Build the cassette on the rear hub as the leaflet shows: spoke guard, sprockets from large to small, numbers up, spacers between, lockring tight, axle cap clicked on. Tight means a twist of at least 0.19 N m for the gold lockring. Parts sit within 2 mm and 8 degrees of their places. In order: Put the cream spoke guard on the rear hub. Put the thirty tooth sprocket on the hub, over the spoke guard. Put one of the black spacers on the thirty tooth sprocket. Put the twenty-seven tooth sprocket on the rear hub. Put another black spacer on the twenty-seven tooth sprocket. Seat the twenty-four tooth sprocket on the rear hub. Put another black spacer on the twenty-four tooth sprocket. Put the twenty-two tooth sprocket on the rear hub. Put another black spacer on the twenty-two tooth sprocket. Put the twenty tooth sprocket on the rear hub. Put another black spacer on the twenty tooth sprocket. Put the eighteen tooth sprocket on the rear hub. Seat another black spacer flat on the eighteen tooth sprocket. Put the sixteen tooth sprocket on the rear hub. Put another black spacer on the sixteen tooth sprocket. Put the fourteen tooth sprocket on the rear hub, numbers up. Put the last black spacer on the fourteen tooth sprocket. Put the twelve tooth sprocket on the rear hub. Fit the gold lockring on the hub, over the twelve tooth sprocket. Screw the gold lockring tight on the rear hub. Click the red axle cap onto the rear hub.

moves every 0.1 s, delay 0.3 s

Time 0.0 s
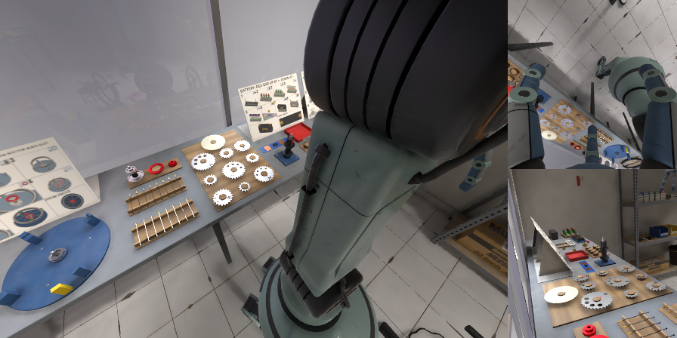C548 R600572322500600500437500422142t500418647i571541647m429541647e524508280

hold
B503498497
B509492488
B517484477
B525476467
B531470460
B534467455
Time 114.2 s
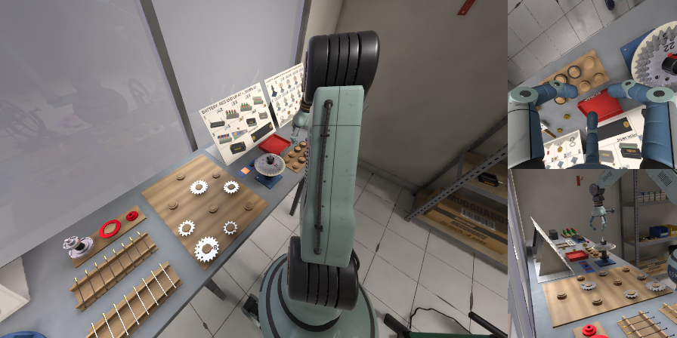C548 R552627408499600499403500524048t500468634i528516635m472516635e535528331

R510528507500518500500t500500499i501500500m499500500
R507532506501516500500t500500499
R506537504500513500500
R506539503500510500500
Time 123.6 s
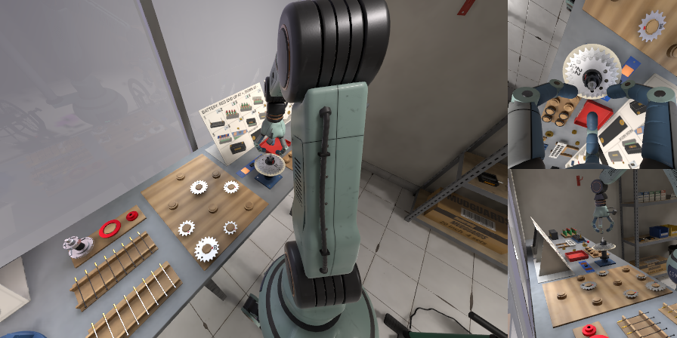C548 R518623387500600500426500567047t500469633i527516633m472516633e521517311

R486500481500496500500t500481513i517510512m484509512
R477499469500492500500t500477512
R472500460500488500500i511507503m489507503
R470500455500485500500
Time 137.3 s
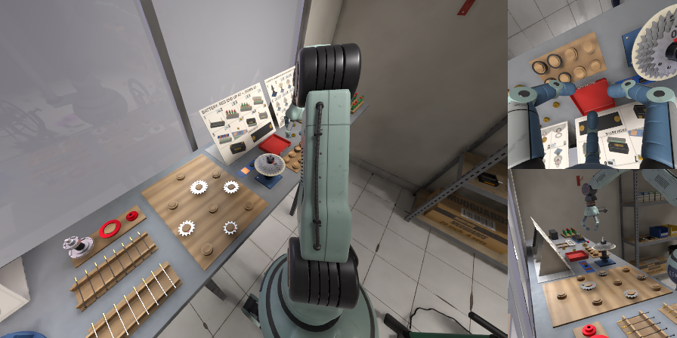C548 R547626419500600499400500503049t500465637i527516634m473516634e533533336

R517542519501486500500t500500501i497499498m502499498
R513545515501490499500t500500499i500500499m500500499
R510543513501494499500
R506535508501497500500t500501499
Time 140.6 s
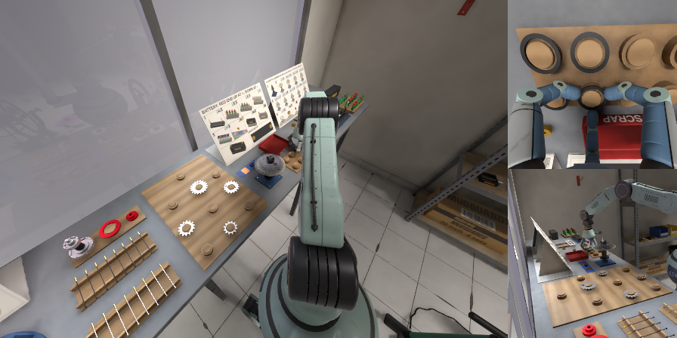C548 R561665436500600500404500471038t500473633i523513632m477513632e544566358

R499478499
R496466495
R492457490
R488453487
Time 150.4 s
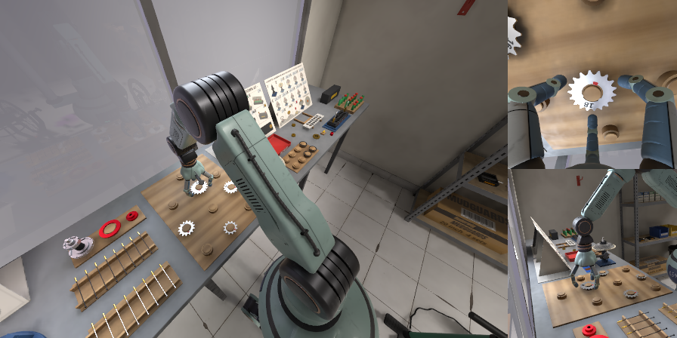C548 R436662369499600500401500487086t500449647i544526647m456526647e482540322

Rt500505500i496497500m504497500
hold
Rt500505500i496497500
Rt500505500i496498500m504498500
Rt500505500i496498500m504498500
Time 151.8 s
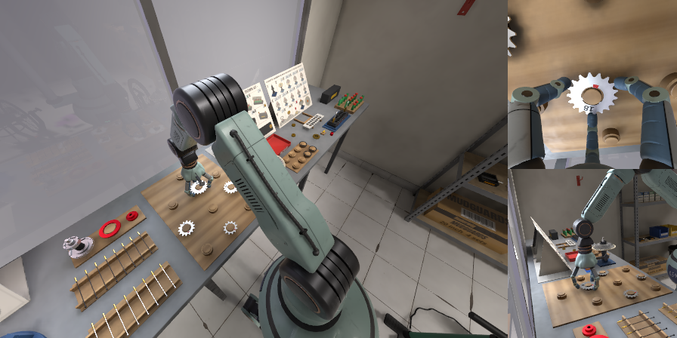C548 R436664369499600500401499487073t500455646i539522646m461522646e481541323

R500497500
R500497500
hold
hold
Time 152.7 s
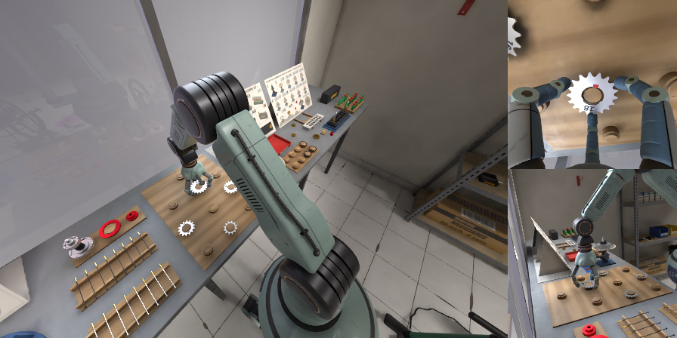C548 R436662369499600500401499487074t500455646i539522647m461522646e482540323

R526455506499494499500
R530457507500494500500
R535460507500493500500
R539464508500492499500
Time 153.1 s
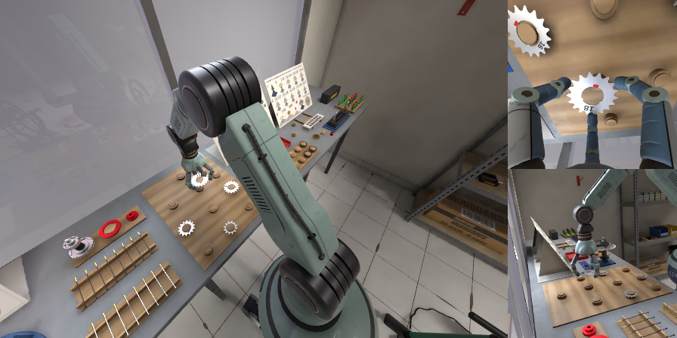C548 R443646370500600500402500482073t500455646i539522647m461522647e491530317

R543471510500492499500m504499500
R547478510499492499500
R549485511499492499500
R551490511500491499500
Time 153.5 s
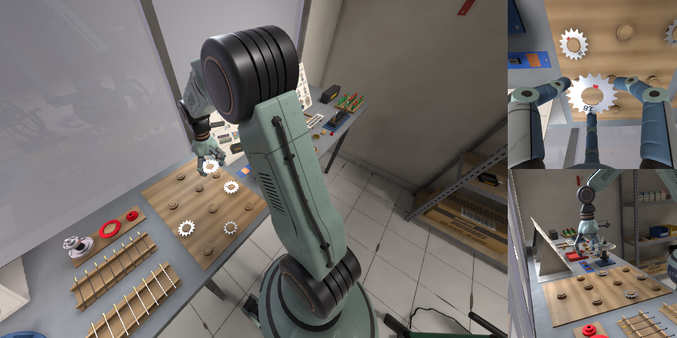C548 R456630373499600501404499473073t500455646i538522646m460522647e500523312

R552495511500492500500
R553498511500492500500
R552499512500492499500
R552500512500493499500
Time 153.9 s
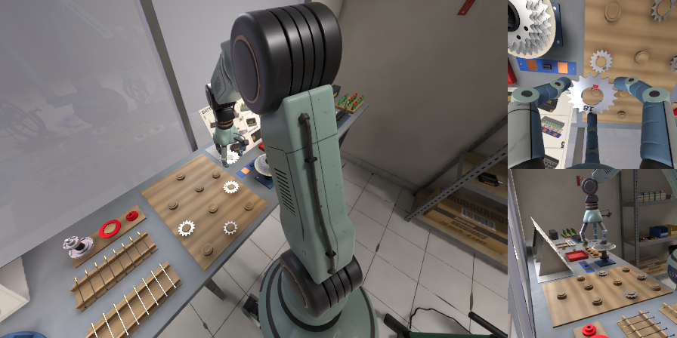C548 R477623378499600500408499461073t500455646i538522646m461522647e509518309

R552502511500494499500
R549505510500494499500
R537511508
R524517506
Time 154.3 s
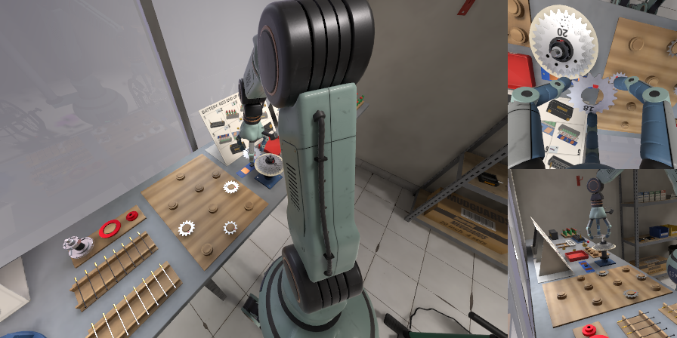C548 R500623383499600500413499450073t500455646i538522646m461522647e516516309

R511522503
R502521501
R499513500
hold
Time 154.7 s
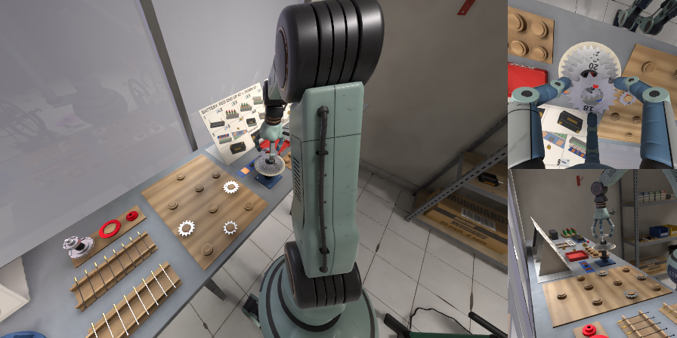C548 R517627387499600499416499446073t500455646i538522646m461522647e520518313

hold
R500499500500499500500
R500500500
hold
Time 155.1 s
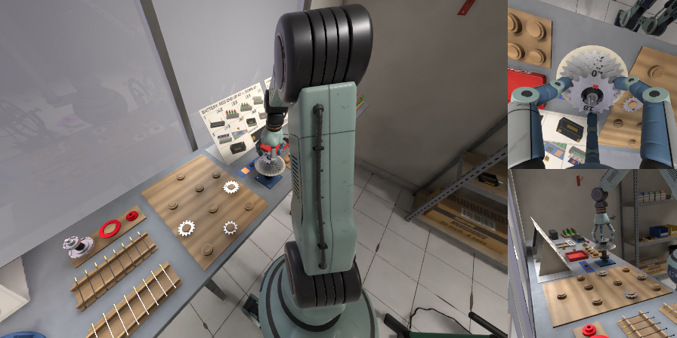C548 R518633387500600500416499446073t500455646i538522646m461522647e520519316

hold
hold
R500501500500501500500
R500503500
R500504500
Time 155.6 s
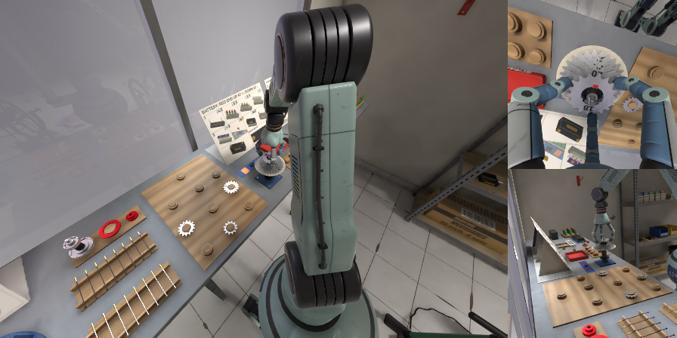C548 R518633387500600499416499445073t500455646i538522646m461522647e520519316

R500504500
R500505500
R500505500t500503500i498498500m503497499
R500505500
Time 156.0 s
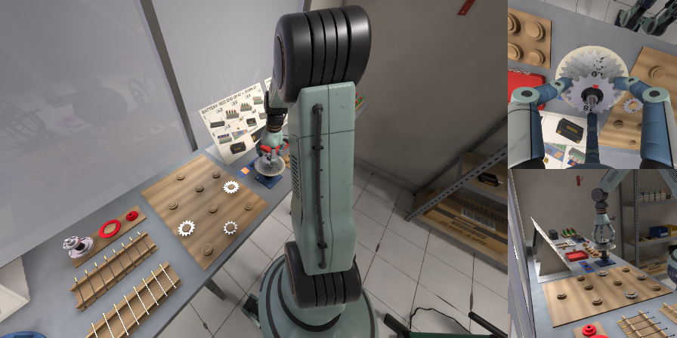C548 R518634387500600499416499446073t500455646i538522646m461522647e520520317

hold
hold
hold
Rt500501500i498499500m502499500
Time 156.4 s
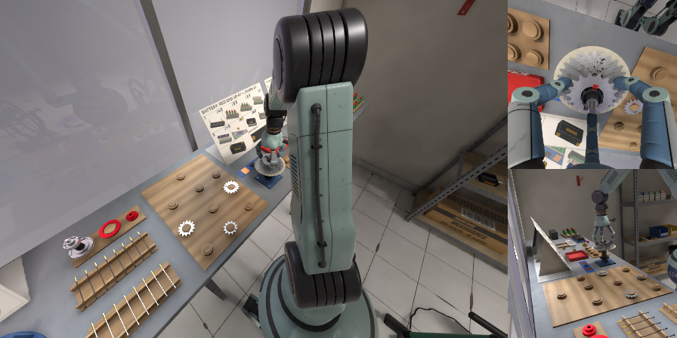C548 R518637387500600499416499446074t500455647i539522647m461522647e520520318

Rt500501500i500501500m501500500
Rt500498500i502501500m498501500
Rt500496500i504502500m496502500
Rt500495500i504502500m496502500
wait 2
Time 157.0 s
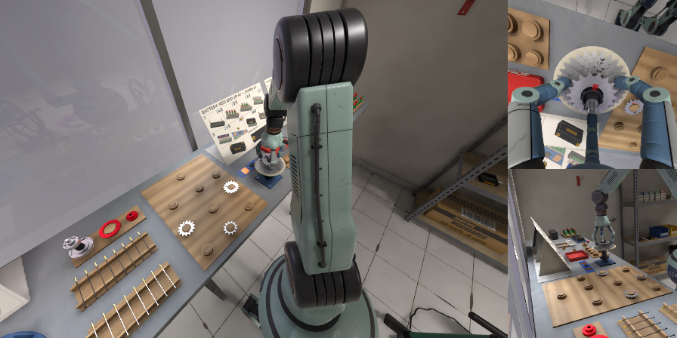C548 R518636387500600499416499446076t500454647i540523647m460522647e520520318

Rm499501500
Rm500501500
hold
R500498500
R500494500
R500485500
R500475500
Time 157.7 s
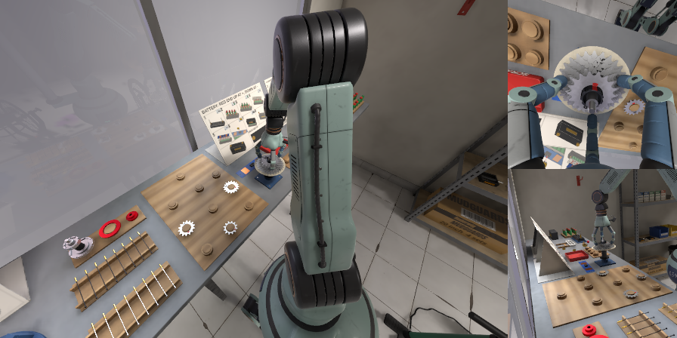C548 R518636387500600499416499446084t500450647i543524647m457525647e520520318

R500472500
R500477500
R500485500
hold
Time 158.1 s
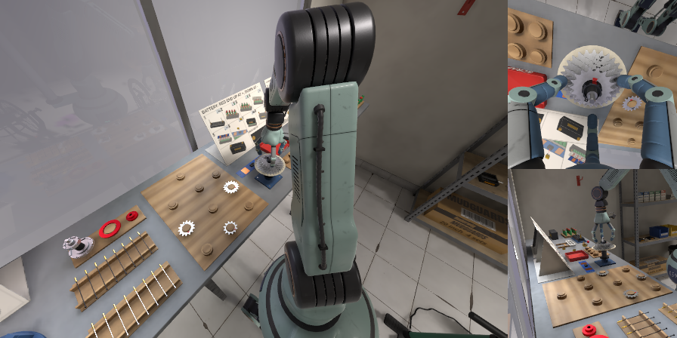C548 R518630387500600500416499446084t500450647i543524647m457525647e521518315

R500499500
hold
hold
Rt500498500i501501500m498501500
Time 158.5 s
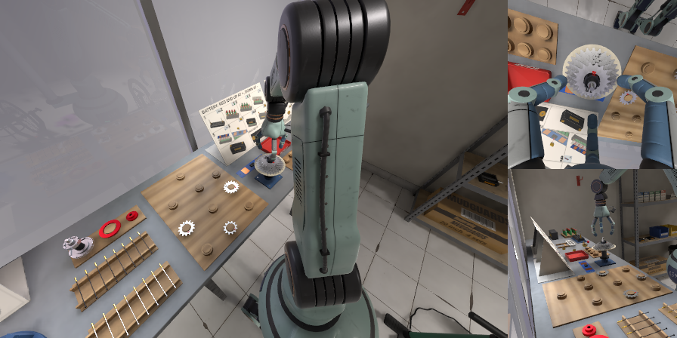C548 R518623387500600500416499446084t500450647i543524647m457525647e521517312

Rt500491502i508505502m492505502
Rt500483502i518511502m482510502
Rt500474500i523514500m477513500
Rt500479499i520512498m480512498
hold
Rt500493499
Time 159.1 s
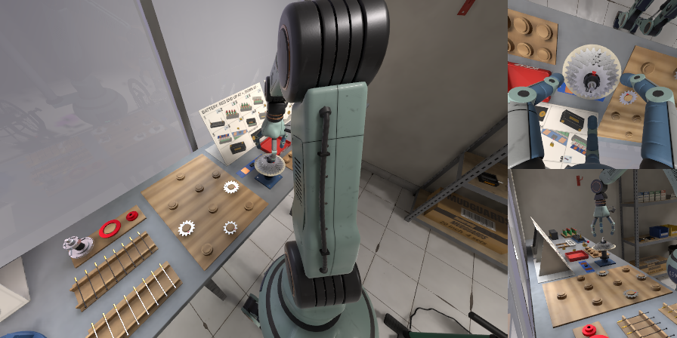C548 R518623387500600499416499446102t500441648i551529649m449529648e521517312

Rt500496499
Rm499500500
R505500504500501500500t500513500i490494500m510494500
R514500510500504500500t500513500
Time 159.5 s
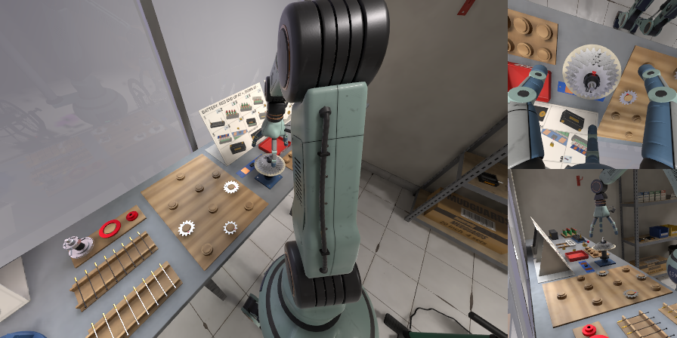C548 R518623387500600499416499446142t500420647i570541647m430541647e521517312

R524500516500508500500t500511500i491495500m509494500
R531500522500514500500t500507499i492495499m509495499
R534500524501518500500t500506500i491495500m509495500
R532500523501519499500t500505500i491495500m509495500
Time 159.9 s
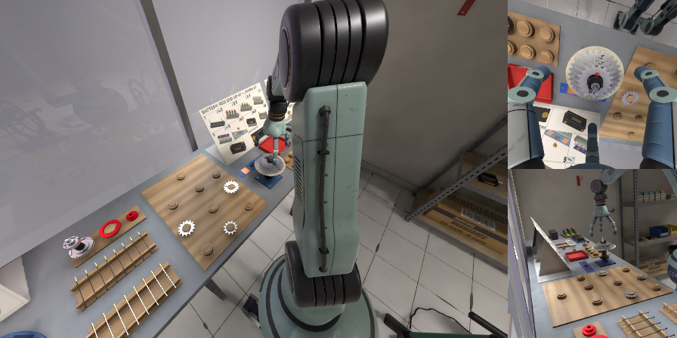C548 R520623389500600499415499448129t500428647i563536647m437536647e522517313

R530500521500519499500t500506500i490494500m510494500
R529501520500519500500t500507500i490494500m510494500
R528502519500519500500t500508500i490494500m510494500
R528502519500519499500t500508500i490494499m510494499
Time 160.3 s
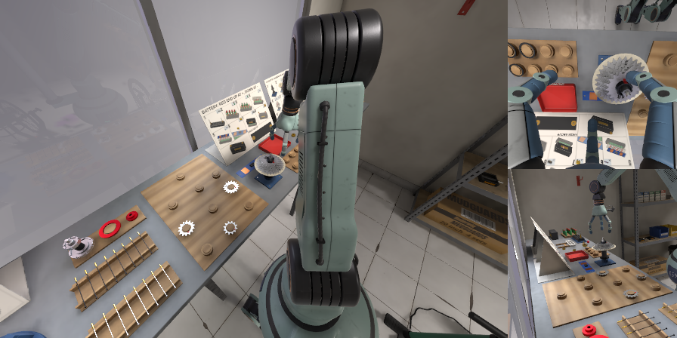C548 R534623398499600500404499470109t500435647i553531647m447531647e527521321

R527504519501519499500t500508499i490494494m510494494
R527506519501519500500t500508499i490494490m510494490
R526509518501519500500t500508500i489494487m511494487
R526512518500519499500t500512495i496498494m504498494
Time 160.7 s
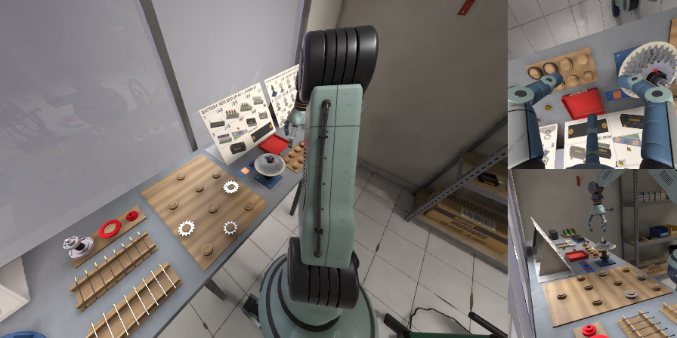C548 R547624407499600499400499499085t500444647i542524647m459524647e532526329

R525515517500519499500t500512492i496498495m504498495
R524520517501519500500t500512489
R521526515501519500500t500509493
R518532513500519500500t500503501i497498498m503498498
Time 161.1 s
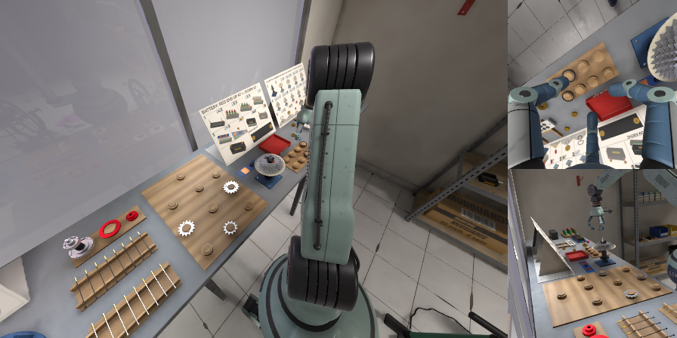C548 R558627415500600500404500528058t500455646i529517635m471517635e538533336

R516537512500517499500t500499500i500500499m500500499
R516542511501514499500t500501497
R513540509501509500500t500500498i499499500m501499500
R508532505t500500499i501500501m499500501
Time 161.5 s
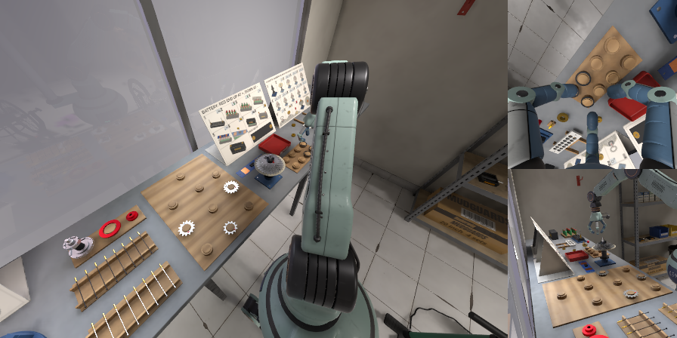C548 R568641422499600499418500557046t500467638i526515632m474515632e546546347

R503520502t500500499i500500501m500500501
R500508500t500501498m499501501
R500502500t500501498
R500500500
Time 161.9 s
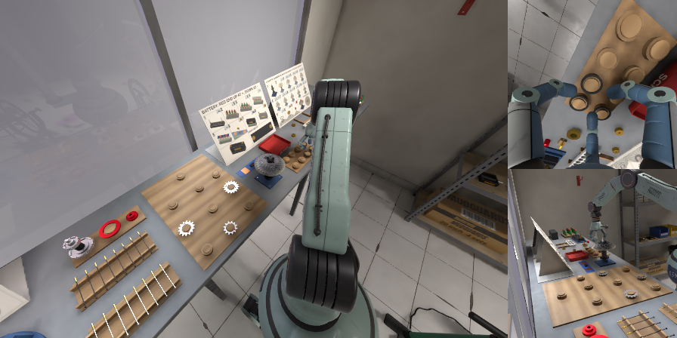C548 R573655425499600499425500566046t500467635i526515632m474515632e549554351

hold
R500502500
R500507500500501500500
R500512500
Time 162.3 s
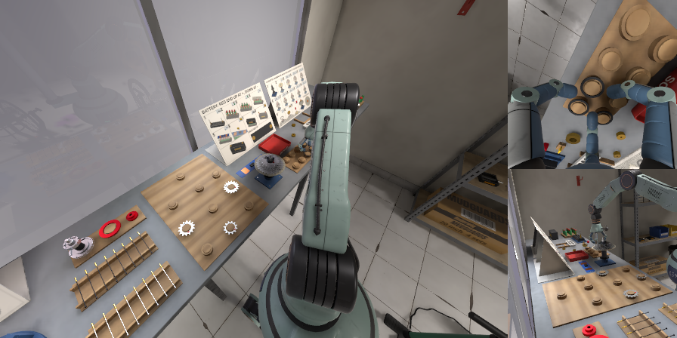C548 R573657425500600500424500565047t500468633i527515633m473516633e549555352

R500515500
R500515500
R499513500
R499508500
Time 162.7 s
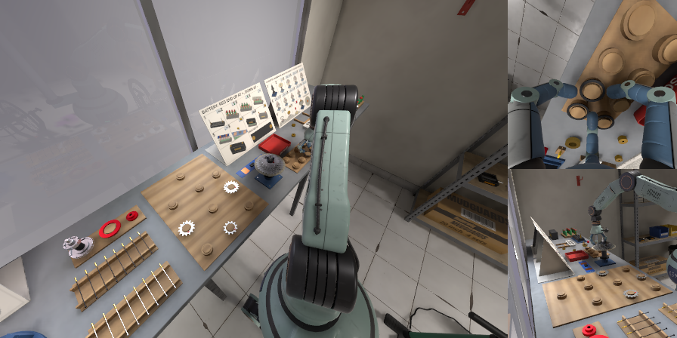C548 R573662425500600500425500566047t500468633i527515633m473516633e549557353

R500503500
hold
hold
R500500500500500499500t500504500i495497500m505497500
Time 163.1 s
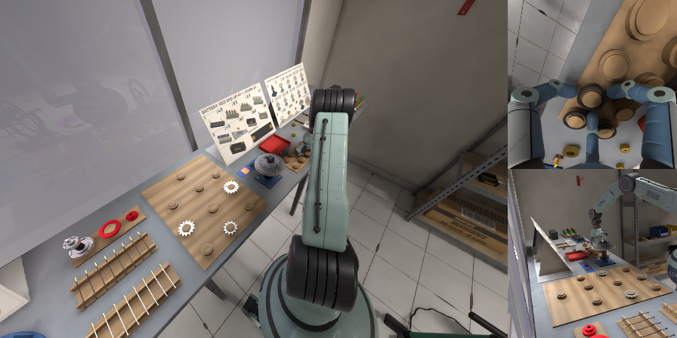C548 R573665425500600500425500566047t500468633i527515633m473516633e549559354

hold
hold
Rt500503500i495497500m505497500
Rt500504498i497499498m503498498
Ri496498497m503498497
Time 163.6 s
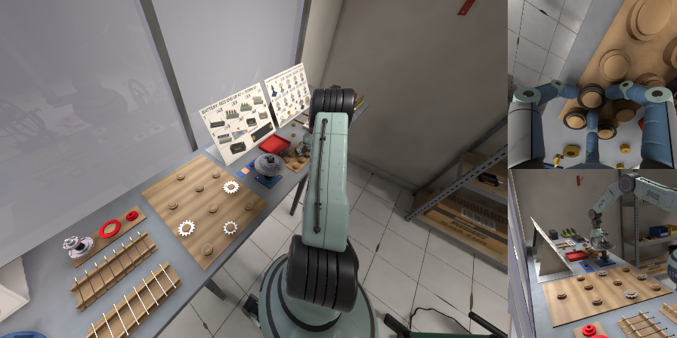C548 R573665425501600500425500566040t500471633i524514633m476514633e549559354

hold
Rm503498498
Ri498498499
hold
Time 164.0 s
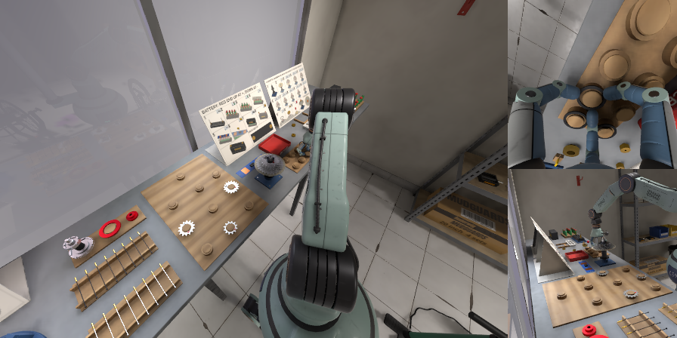C548 R573665425501600500425500566038t500472633i522513633m477513633e549559354

hold
R500499500
R500498500
R500496500
R500494500
R500487500
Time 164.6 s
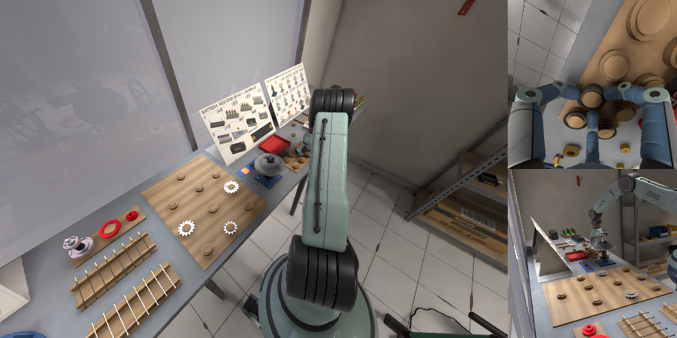C548 R573665425501600500425500566038t500472633i522513632m477514632e549559354

R499478499
R494466496
R488456492
R484453489
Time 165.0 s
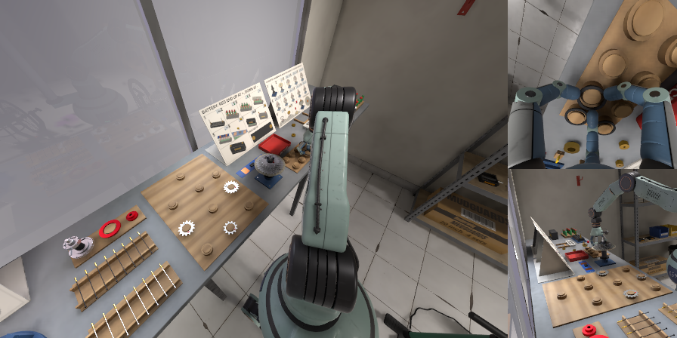C548 R573662425501600500425500566038t500472633i522513632m477514632e549557353

R481454487
R476459483
R470465479
R464473476
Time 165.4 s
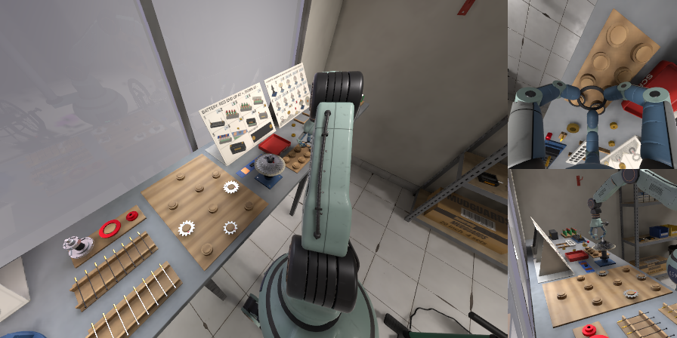C548 R567642422501600501425500566038t500472633i522513632m477514632e543542344

R461481473
R459489472
R458494471499500501500
R457497470
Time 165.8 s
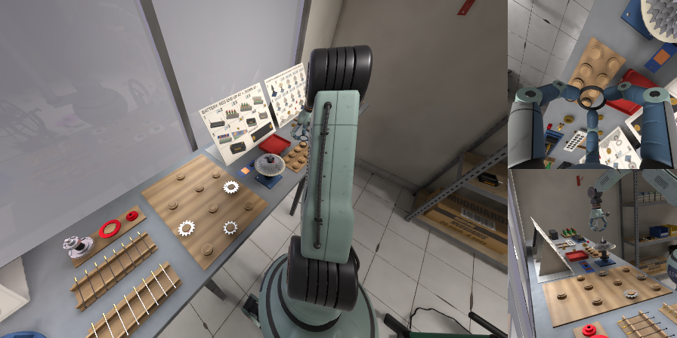C548 R554628412501600501425500566038t500472633i522513632m477514632e534529332

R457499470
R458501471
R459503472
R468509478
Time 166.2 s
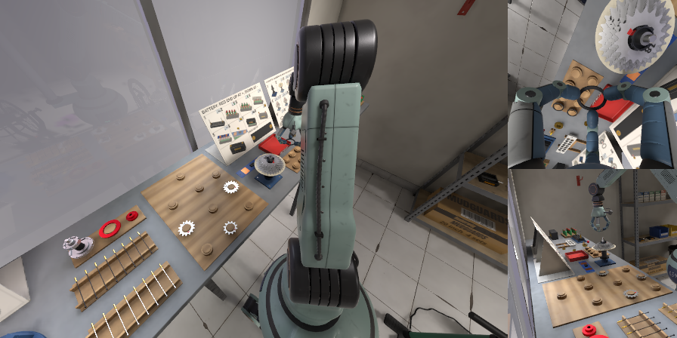C548 R537626401501600500425500566038t500472633i523513632m477514632e528523324

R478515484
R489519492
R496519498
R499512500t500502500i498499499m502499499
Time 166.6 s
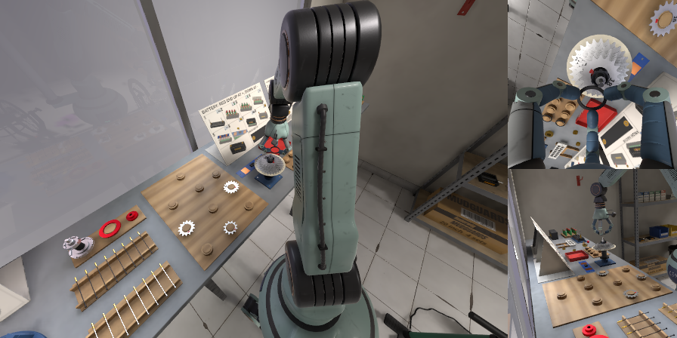C548 R521627389501600500425500566038t500472632i523513632m477514632e522518315

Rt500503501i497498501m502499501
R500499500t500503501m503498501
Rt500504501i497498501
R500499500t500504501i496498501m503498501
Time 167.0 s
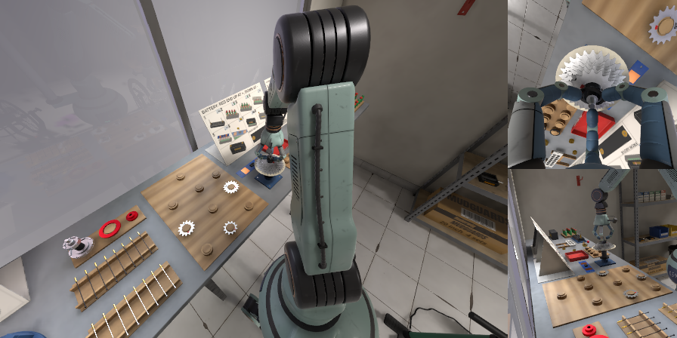C548 R518635387500600500425500566032t500475631i520512631m480512631e520520317

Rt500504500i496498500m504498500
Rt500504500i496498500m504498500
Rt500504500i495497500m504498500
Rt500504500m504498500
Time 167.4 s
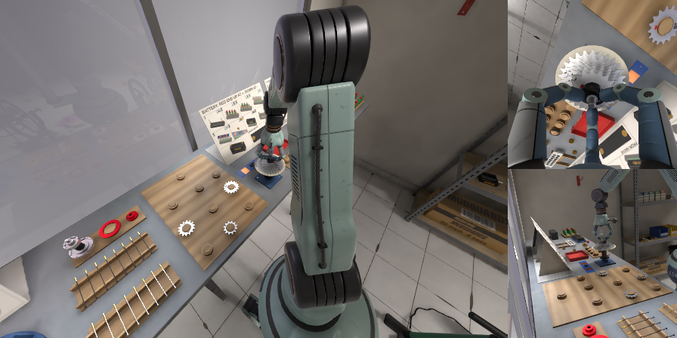C548 R517634387500600500425500566024t500480633i517510633m483510632e520520317

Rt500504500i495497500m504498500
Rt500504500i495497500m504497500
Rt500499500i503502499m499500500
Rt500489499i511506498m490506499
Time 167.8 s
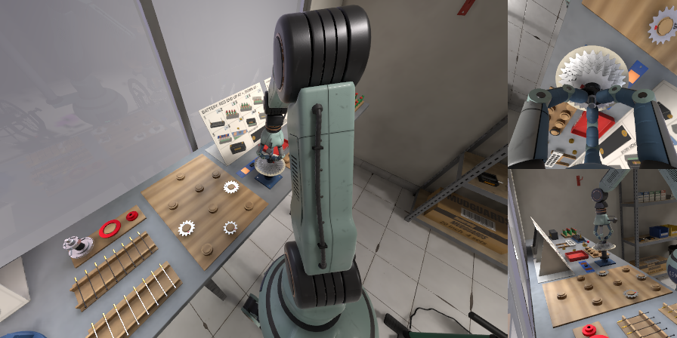C548 R517634387500600500425500566014t500484633i512507633m487508632e520520317

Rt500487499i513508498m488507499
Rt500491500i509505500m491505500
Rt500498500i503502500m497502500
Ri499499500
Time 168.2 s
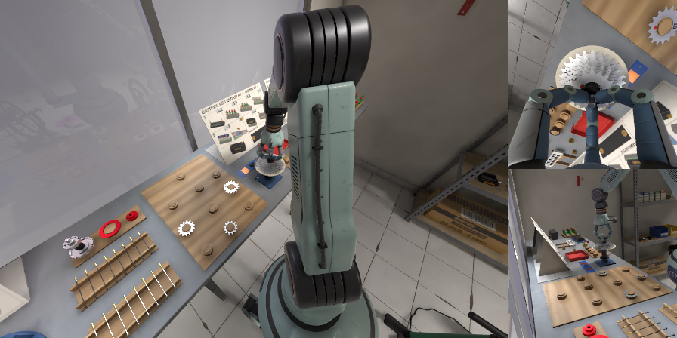C548 R517634387500600500425500566016t500484633i514508633m487508633e520520317

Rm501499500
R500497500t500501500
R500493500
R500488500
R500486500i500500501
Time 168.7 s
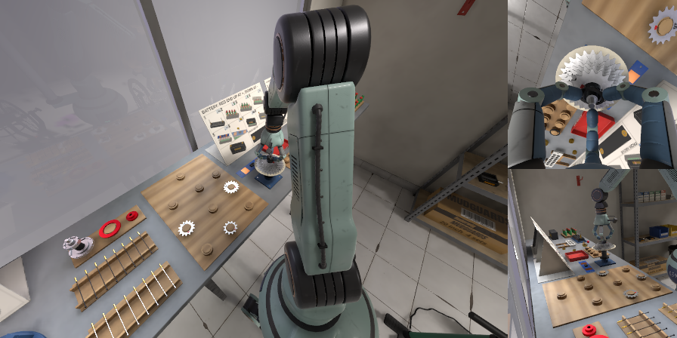C548 R517634387500600500425500566034t500475633i521512632m478513632e520520317

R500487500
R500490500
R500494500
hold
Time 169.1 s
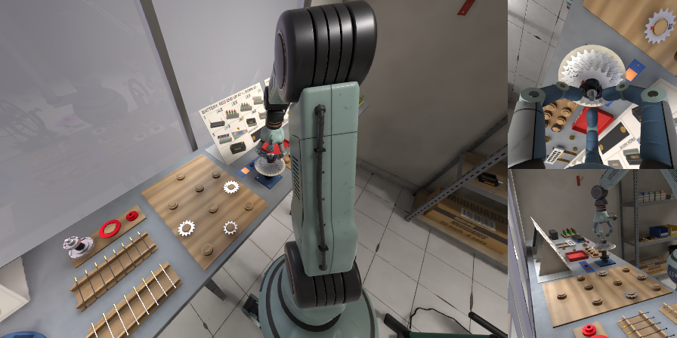C548 R517629387500600500425500566032t500476633i521512632m479512632e520518314

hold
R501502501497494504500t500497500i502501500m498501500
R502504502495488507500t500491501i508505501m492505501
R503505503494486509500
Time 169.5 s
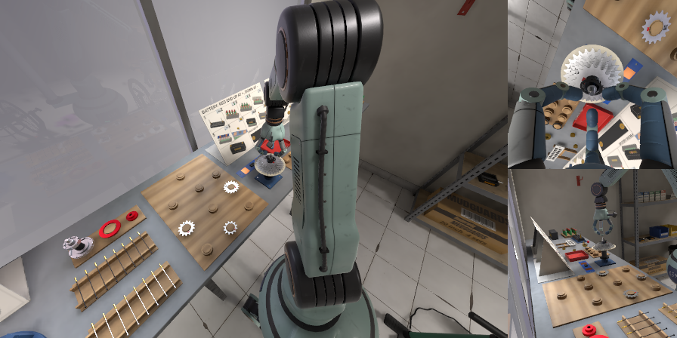C548 R517627387500600500425500566032t500476633i521512633m479512632e521518313

R502505503494486509500
R502505502494486509500
R501504502494487509500
R501504502494486510500
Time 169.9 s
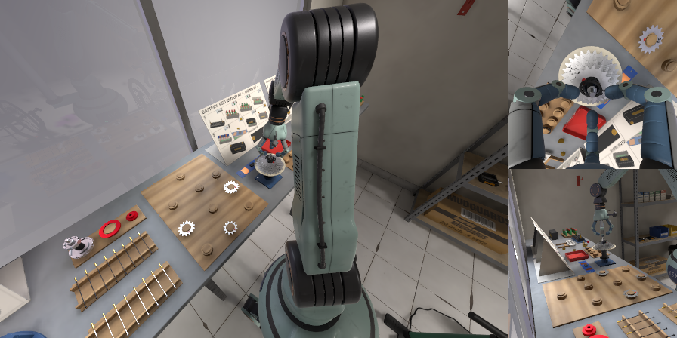C548 R518628387492599493417497555045t500469633i526515634m474515633e522520317

R501506502494486510500
R502508502495488508500
R501509501496491506500
R500511500498495504500
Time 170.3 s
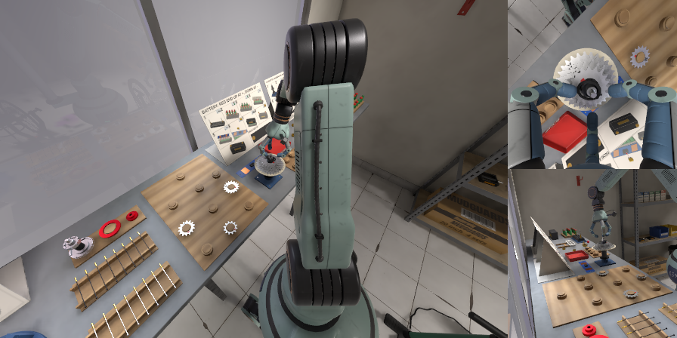C548 R518630388481596482408489537050t500467634i529517634m471517633e525524325

R500511500
R500507500
hold
hold
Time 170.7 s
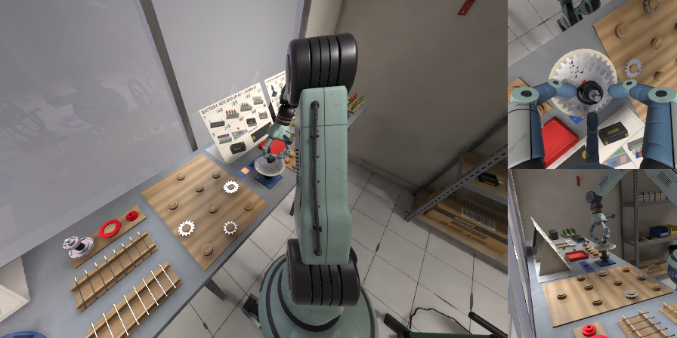C548 R518634388475593473405482525051t500467634i529517634m471517633e527529332

hold
R500501500
R500502500
R500503499
R500504499
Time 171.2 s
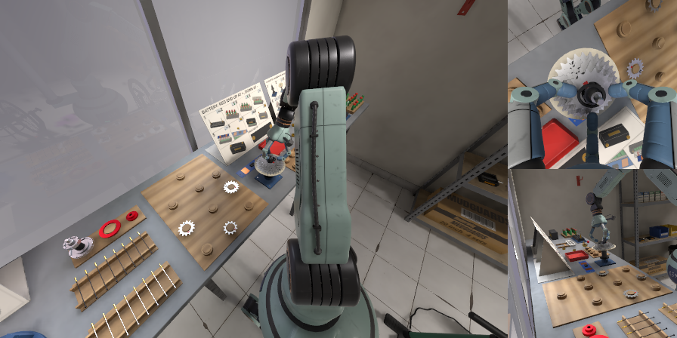C548 R518636388475593473405481525051t500467634i529517634m471517633e527530332

hold
hold
hold
Rt500505499i495497499m505497499
